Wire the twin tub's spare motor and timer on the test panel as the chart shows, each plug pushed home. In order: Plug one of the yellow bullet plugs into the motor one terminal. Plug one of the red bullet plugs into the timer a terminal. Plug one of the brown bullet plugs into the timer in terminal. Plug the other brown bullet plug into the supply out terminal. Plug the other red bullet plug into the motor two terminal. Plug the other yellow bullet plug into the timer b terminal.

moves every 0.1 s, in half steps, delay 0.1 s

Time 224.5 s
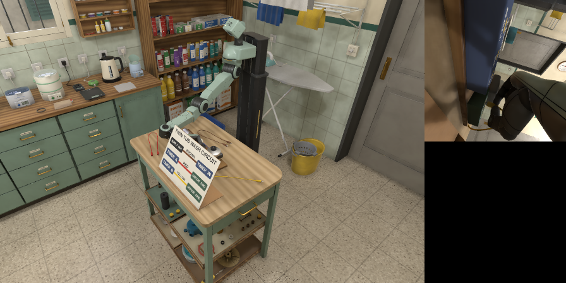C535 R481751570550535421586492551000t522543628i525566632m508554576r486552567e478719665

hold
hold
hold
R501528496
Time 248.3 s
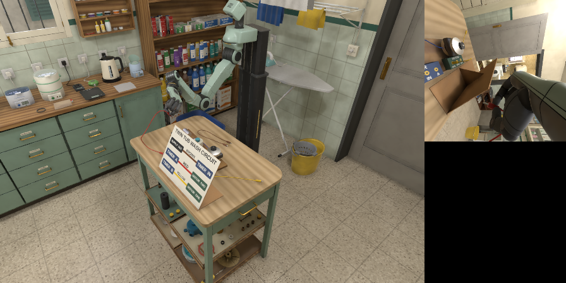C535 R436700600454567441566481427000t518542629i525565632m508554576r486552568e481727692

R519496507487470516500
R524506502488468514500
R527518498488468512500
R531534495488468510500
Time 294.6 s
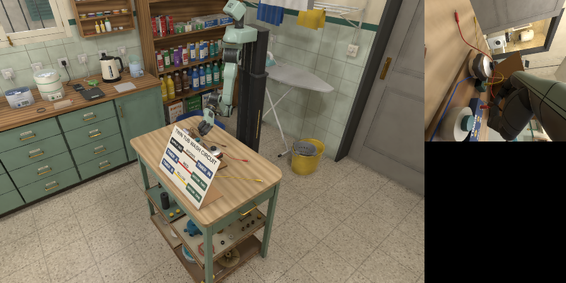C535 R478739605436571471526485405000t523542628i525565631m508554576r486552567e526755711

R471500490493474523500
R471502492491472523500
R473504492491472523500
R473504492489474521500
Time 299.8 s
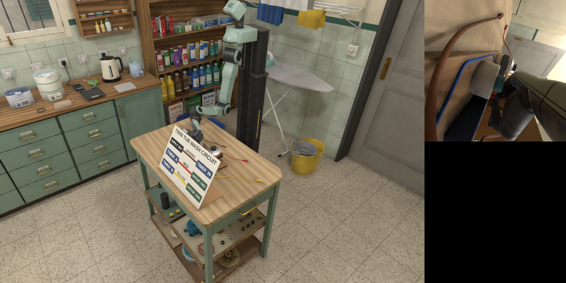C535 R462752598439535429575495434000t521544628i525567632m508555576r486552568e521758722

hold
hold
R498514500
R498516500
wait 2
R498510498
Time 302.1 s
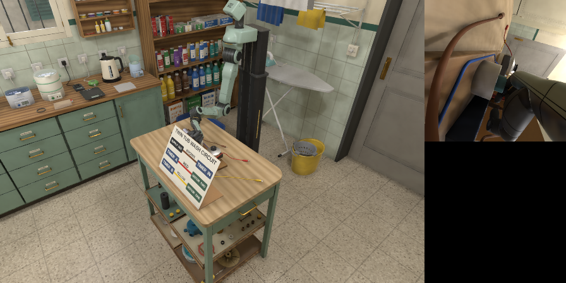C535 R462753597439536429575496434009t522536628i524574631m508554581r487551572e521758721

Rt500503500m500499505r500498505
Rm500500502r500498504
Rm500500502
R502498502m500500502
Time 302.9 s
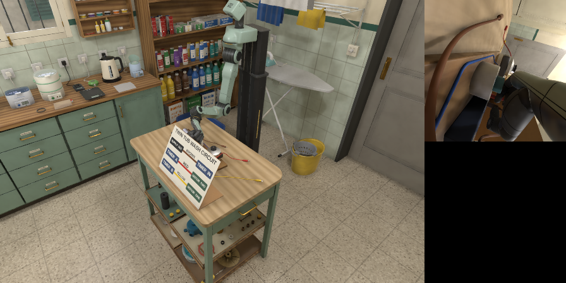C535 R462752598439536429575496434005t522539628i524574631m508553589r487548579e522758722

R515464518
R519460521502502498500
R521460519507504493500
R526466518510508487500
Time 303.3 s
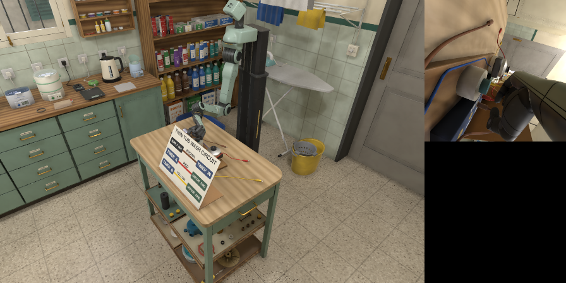C535 R466745602439537430574496433005t522539628i524574631m508552589r487548579e523758723

R530474517515512482500
R534486515518518474500
R536498514521522467500
R539508512522526463500
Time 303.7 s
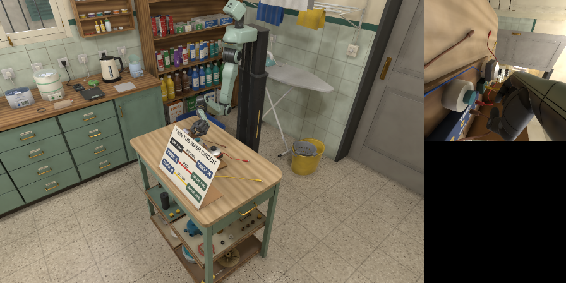C535 R473740606439552440567493426005t522539628i524574631m508552589r487548579e523758720

R541514512520528459500
R543518512517530456500
R543518512512532457500
R543518512508534457500
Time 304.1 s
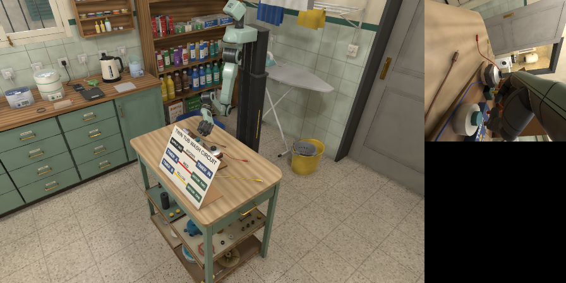C535 R482744610449577461546486412005t522539628i524574631m508552589r487548579e523757715

R542516514503536456500
R542516514498536457500
R542516514496536459500
R542518516496536459500
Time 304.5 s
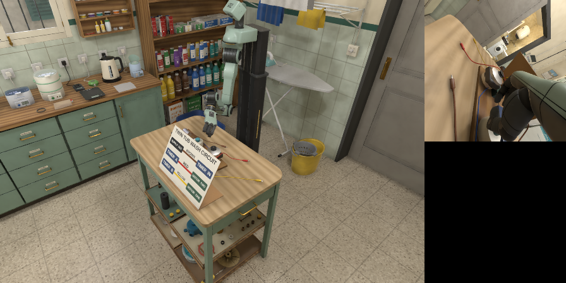C535 R493748614469592474514478404005t522539628i524574631m508552589r487548579e526757717

R540516516498536457500
R540516514501536456500
R538518514501534456500
R536518514502528458500
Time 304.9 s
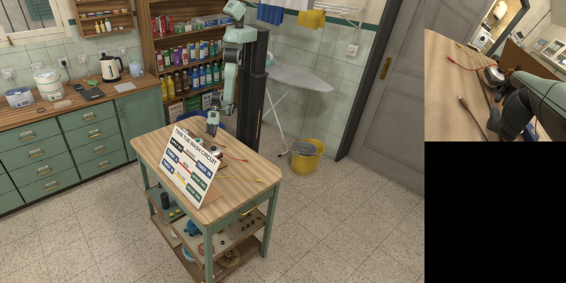C535 R503752617494597478479477405005t522539628i524574631m508552589r487548579e530759722

R532516513504522458500
R527514510504518462500
R521512509502514470500
R515508506501508478500
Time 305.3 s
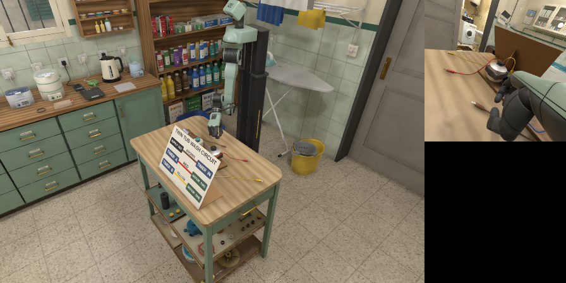C535 R512756620521595478456489411005t522539628i524574631m508552589r487548579e531760725

R512504504500504486500
R506504503501502492500
hold
hold
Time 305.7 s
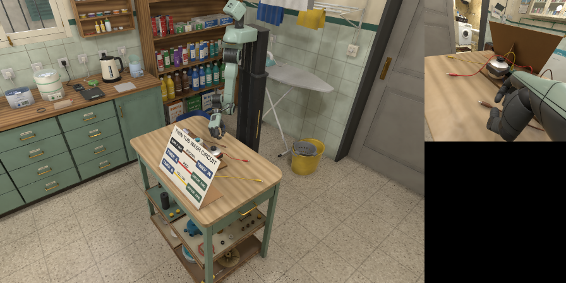C535 R515757621531592477451495413005t522539628i524574631m508552589r487548579e531760726

hold
R503504494500502500500t500497500i500502499
R504510484
R508520475i500502500
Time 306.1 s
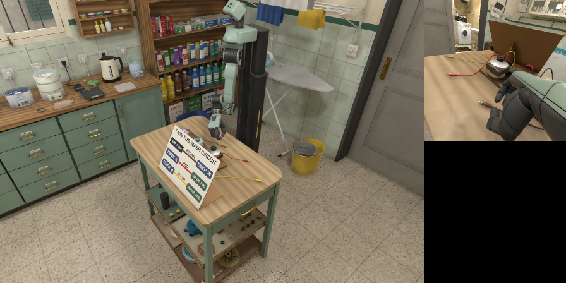C535 R515758620531592477450495414006t522538628i524575630m508552589r487548579e531760726

R511528467498502500500
R511530469
R510528475
R506526487
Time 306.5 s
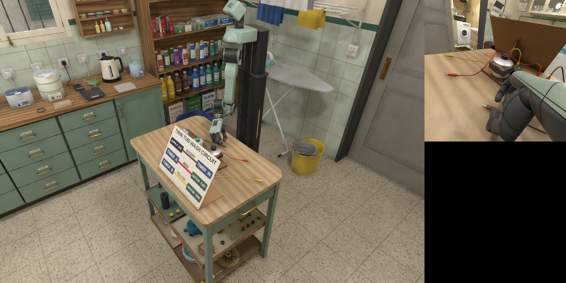C535 R517764613531592476449495414009t522537628i524576630m508552589r487548579e532760725

R501524496
R500522500
R500518500
R500514500
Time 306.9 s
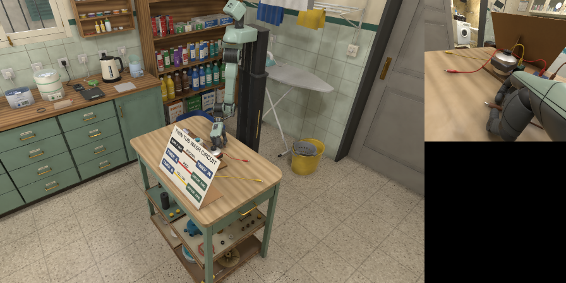C535 R518769612531592476449495414009t522537628i524576630m508552589r487548579e533760726

R500508500
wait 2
Rt499503501i500497500
Rt499504501i500495500
hold
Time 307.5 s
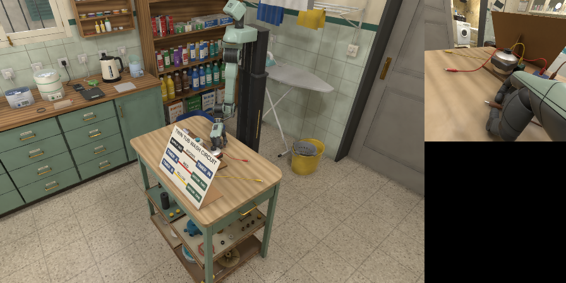C535 R518770612531592476449495414008t523537628i524575631m508552589r487548579e533760727

Ri501495500
Ri501495500
Rt500501501i501495500
Rt499503501i500495500
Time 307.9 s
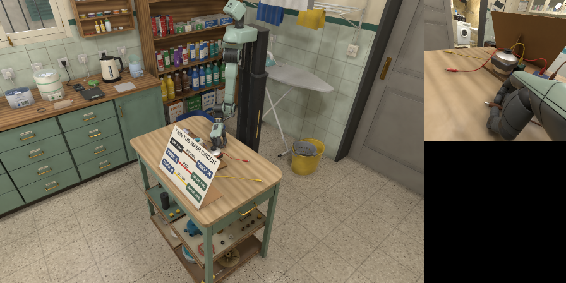C535 R518770612531592476449495414001t523541628i525569631m508552589r487548579e533760727

Rt500502499i500497498
Rt501509496i502492495m500500497r500500498
Rt501515491i503486490m500500496r500500496
R500506500t501517491i503485490
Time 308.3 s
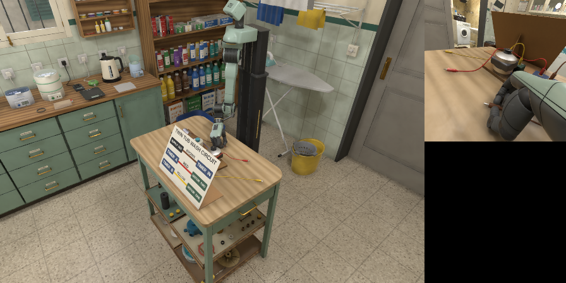C535 R518770612531592476449495414000t523541628i525566630m508552588r487548579e533760727

Rt501518491i502483490m500500496r500500496
Rm500500496r500500497
Ri503483490m500500496r500500497
Rm500500496r500501497
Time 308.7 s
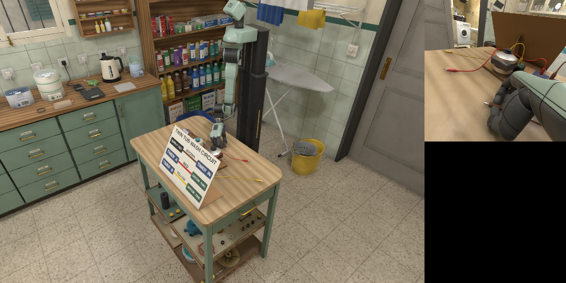C535 R518770612531592476449495414000t523542628i526566630m508553583r487548574e533760727

hold
Rt502518491m500500496r500501497
hold
R500504500m500501498r500501498
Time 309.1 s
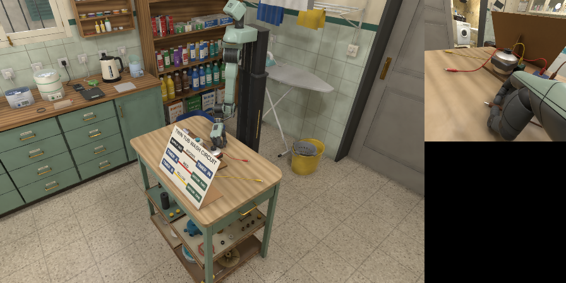C535 R518770612531592476449495414000t523542628i525566630m508553578r487549570e533760727

R500500500
R500494500m500501499r500502498
R500484500t501516492i503484490
R500476500t501511494i503488493m500501498
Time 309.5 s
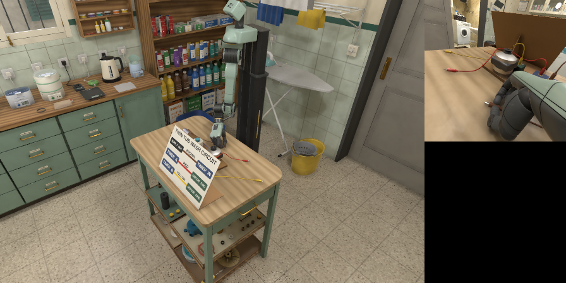C535 R518770612531592476449495414000t523543628i525566631m508554576r487551568e533760727

R500472500t500507496i501492495r500501499
R500472500i499492495
R500478500t501508496m500500501
R500486500r500499500
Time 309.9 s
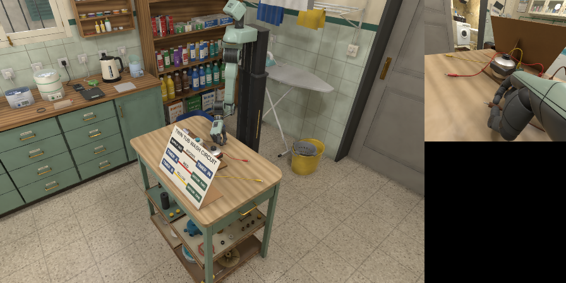C535 R518764612531592476449495414000t522542628i525566631m508555574r486553567e532759724

hold
hold
hold
hold
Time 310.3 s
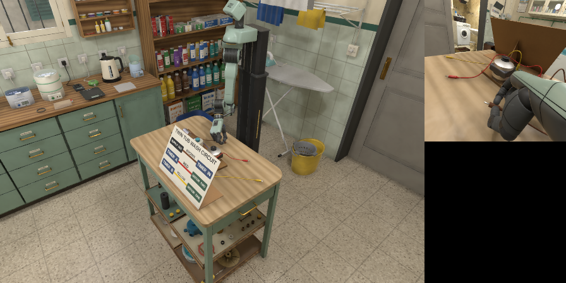C535 R518762612531592476449495414000t522542628i525566631m508554575r487552567e532759723

hold
hold
hold
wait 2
R495496503502500502500
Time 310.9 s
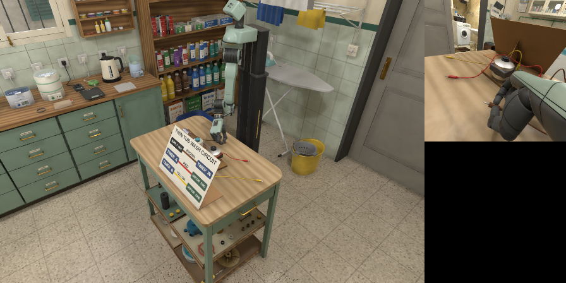C535 R518762612531592476449495414000t522542628i525566631m508554575r487552567e532759723

R493492509501502506500
R485486516502502510500
R481482521506502515500
R474474528507502521500
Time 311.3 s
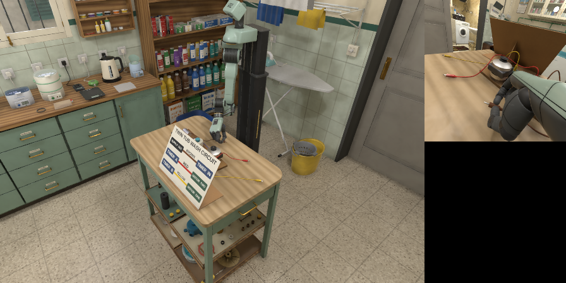C535 R516761614527593477449494414000t522542628i525566631m508554575r487552567e532759723

R469470534508502526500t502510495i502491495r500500501
R464466541510504530500t502512495i502489494
R461462545509504534500t502514493i502487492
R457462546511502534500t502515492i503486491
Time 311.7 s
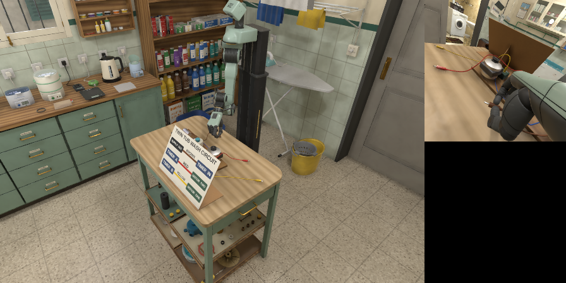C535 R508754622508598482448489415000t522542628i525566631m508554575r487552567e532759722

R455464546513502534500t502517491i501484490
R453466544513502534500t504518490i498483489
R450470539515500535500
R444474534515500535500i503483489
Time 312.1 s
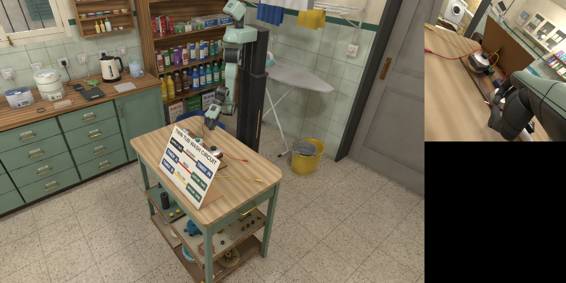C535 R497746632482598490450483415000t522543628i525566631m508554575r486552567e532759721

R439478531517502533500
R435482527517502533500
R432486522519502533500
R428488520520502531500
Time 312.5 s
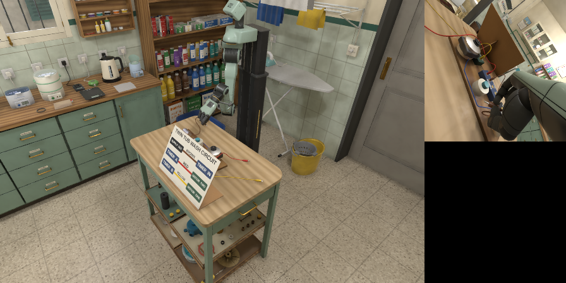C535 R483741640459591502455481413000t522542628i525565631m508554575r486552567e531759720

R429488518518502531500
R429492516519502533500
R430496510519502533500
R431498502517502533500
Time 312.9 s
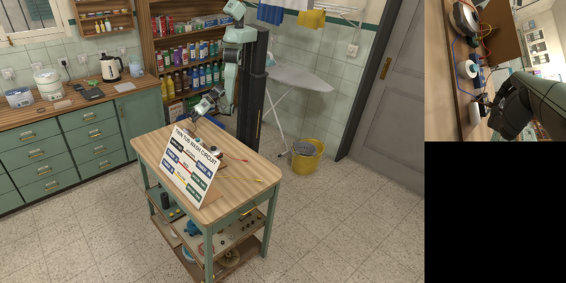C535 R466738645439577516457485411000t522542628i525565631m508554575r486552567e530758720

R434502494517500533500
R437506487517500533500
R440508481518500531500
R447510476516498529500
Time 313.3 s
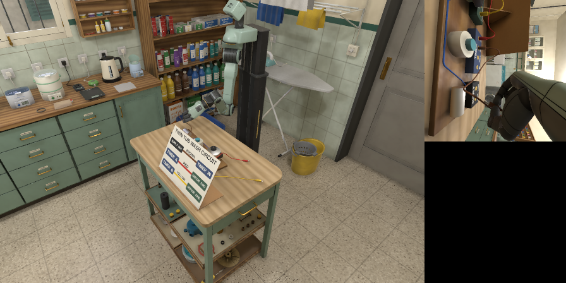C535 R450737645423558527459488409000t522542629i525566631m508554575r486552567e529758720

R453512473512496526500
R463510478511496522500t502519490i503481488
R470508483510498518500
R480506487506498513500
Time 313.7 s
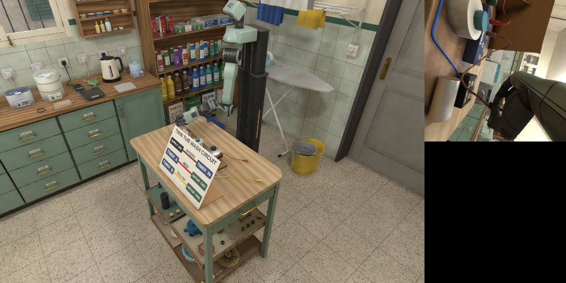C535 R439738641413539532462491408000t522543628i525565631m508554575r486552567e527758719

R489504492503498509500i503482488
R494502497t502517492i502484490
Rt502512494i502488492m500500499r500501499
Rt501510495i501490494
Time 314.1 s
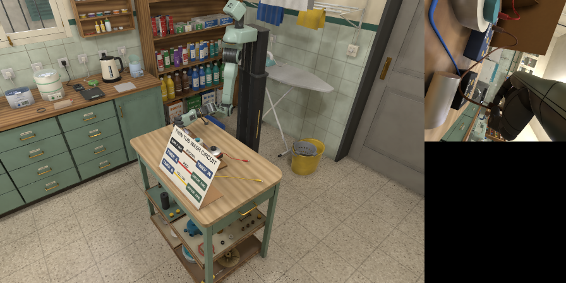C535 R436739639411532533463492407000t522543629i526565632m508554575r486552567e527758719

hold
hold
hold
hold
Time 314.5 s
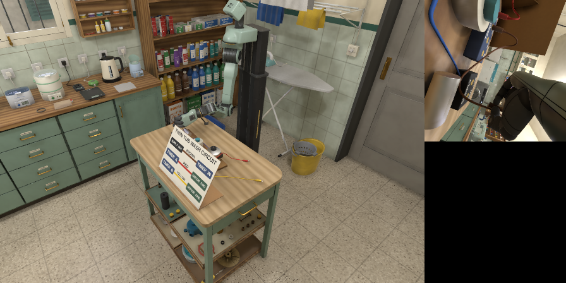C535 R436739639411532532464492407000t522542629i525566632m508554575r486553567e527758719

R500506498502500500500
R502512498504500501500
R504520499506500503500
R504526501506500503500
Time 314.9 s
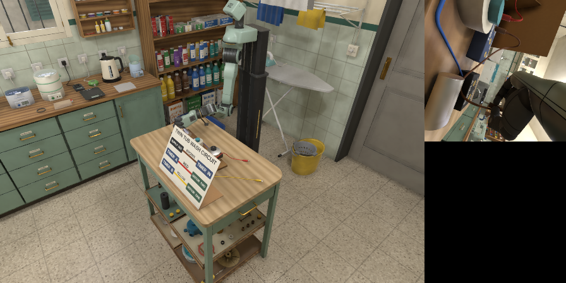C535 R436741638411531533464493407000t522542629i525566632m508554575r486553567e527758719

R502530500504500503500
R502530500504500503500
R500522500
R500514500
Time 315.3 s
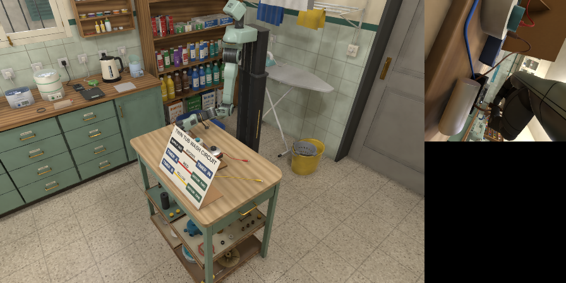C535 R437747638410528534464496407000t522542629i525566632m508554575r486553567e529759722

R500506500
hold
hold
R500502502
R498504502
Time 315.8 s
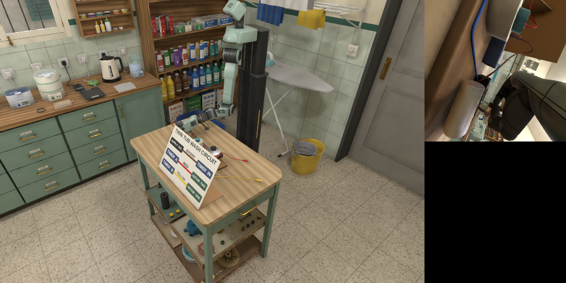C535 R437748638410528534464496407000t522542629i525566632m508554575r486553567e529759722

R498508502
R500510500
R500510500500498500500
R500508500
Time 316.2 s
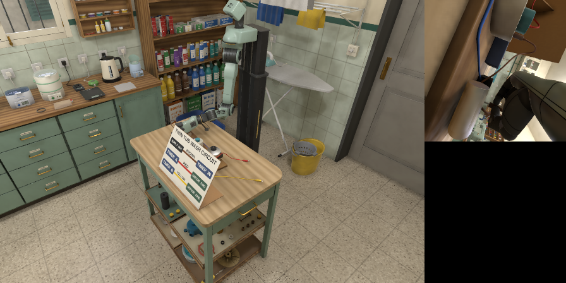C535 R436750639410528534464496407000t522542629i525566632m508554575r486553567e529759723

hold
Rt502512494i503487492m500500501r500499501
Rt502514493i503486491
Rt503516492i504484490
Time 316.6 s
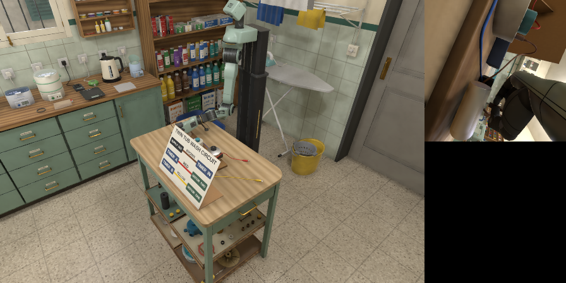C535 R436751639410528533464496407000t522542629i525566632m508554575r487552567e529759724

Rt503518491i504482489
Rt503520489i504481487
R500504500t504523487i505478484
R500508500t504524486i505476483
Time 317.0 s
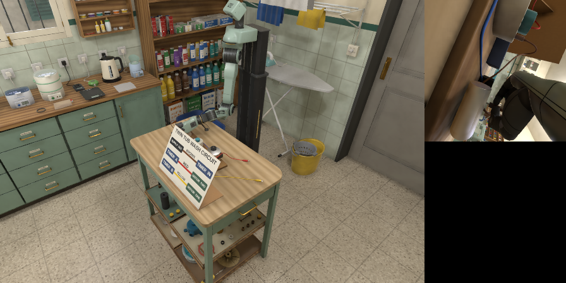C535 R436751639410528533464496407000t521543629i525566632m508554575r486552567e529759724

R500512498t504525485i505476482
R500514498
R500514498i505475482
R500516500
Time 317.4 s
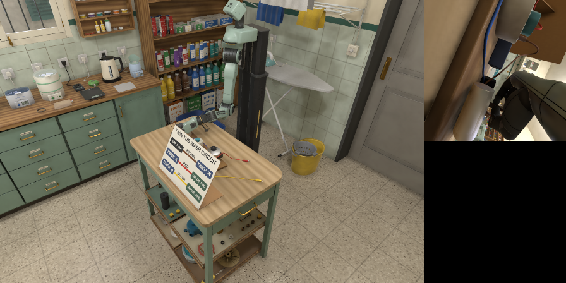C535 R436752639410528533464495407000t521543629i525566632m508554575r486552567e529759724

R500518500
R500520500
R500522500
R500520502
